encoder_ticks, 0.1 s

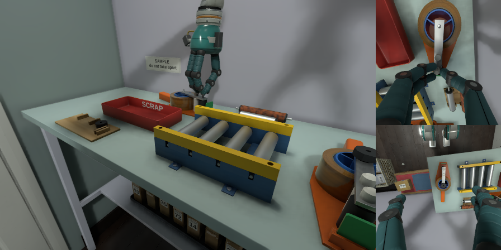R joints 133 51 -69 109 113 -98 0, 408 -33 268, 0 0 -100, 0 100 0, 126, tips 0 -75 146, 12 74 147, -12 74 147. L joints 91 70 -56 86 -93 94 24, 567 310 75, -5 1 -100, 97 -22 -5, 6, tips 0 11 144, 12 -11 145, -12 -12 146. Torso joints 358. Base. Camera 165 56 188, 72 55 -42, 61 -79 0
3556,2633,1267,3290,3335,934,2050,126,0,-75,146,12,74,147,-12,74,147,3085,2846,1407,3030,991,3118,2320,6,0,11,144,12,-11,145,-12,-12,146,358,0,0,2048

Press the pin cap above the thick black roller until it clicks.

3556,2633,1267,3290,3335,934,2050,126,0,-75,146,12,74,147,-12,74,147,3080,2845,1408,3024,993,3113,2314,5,0,11,144,12,-12,145,-12,-12,146,358,0,0,2048
